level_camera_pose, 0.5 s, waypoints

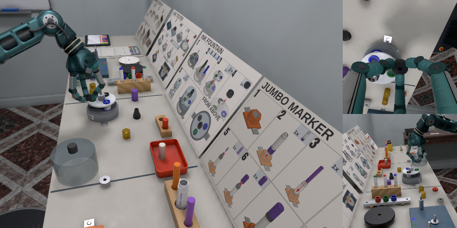R -265 413 717, 0 100 0, -100 0 2, 23, tips 0 -20 151, 17 10 151, -17 10 151. Camera 1361, 2 55 83, 100 -4 0
R434603429500600500400500502023t500500500i500500500m500500500

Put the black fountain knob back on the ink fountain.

R441597443501600500408501461008t500522487i471484479m529483479
